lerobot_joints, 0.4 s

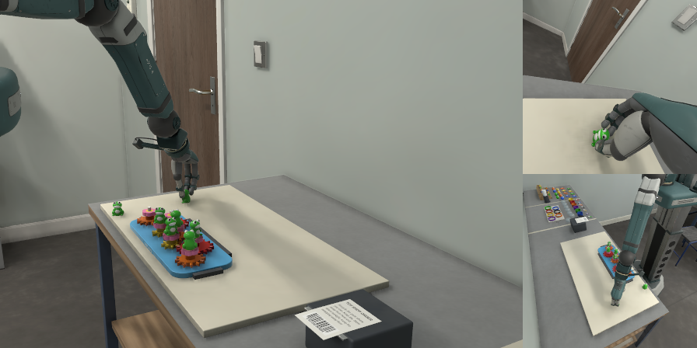R joints -47 82 64 -4 0, 517 506 46, 0 0 -100, 69 73 0, 19, tips 15 27 125, 24 63 126, 7 58 126. Torso joints 857. Base. Camera 212 -945 503, 32 91 -27, 94 -34 0
{"j1.pos": -46.6, "j2.pos": 82.2, "j3.pos": 64.3, "j4.pos": -3.6, "j5.pos": 0.1, "grip.pos": 20, "thumb_x.pos": 15.4, "thumb_y.pos": 26.9, "thumb_z.pos": 124.6, "index_x.pos": 23.8, "index_y.pos": 63.0, "index_z.pos": 125.5, "middle_x.pos": 6.6, "middle_y.pos": 58.3, "middle_z.pos": 126.0, "t1.pos": 856.6, "forward.pos": 0.0, "left.pos": 0.0, "turn_left.pos": 0.0}

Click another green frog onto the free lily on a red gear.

{"j1.pos": -46.5, "j2.pos": 81.1, "j3.pos": 65.8, "j4.pos": -4.0, "j5.pos": 0.0, "grip.pos": 1, "thumb_x.pos": 15.5, "thumb_y.pos": 35.7, "thumb_z.pos": 122.7, "index_x.pos": 22.9, "index_y.pos": 59.0, "index_z.pos": 124.4, "middle_x.pos": 5.7, "middle_y.pos": 54.8, "middle_z.pos": 123.8, "t1.pos": 856.7, "forward.pos": 0.0, "left.pos": 0.0, "turn_left.pos": 0.0}
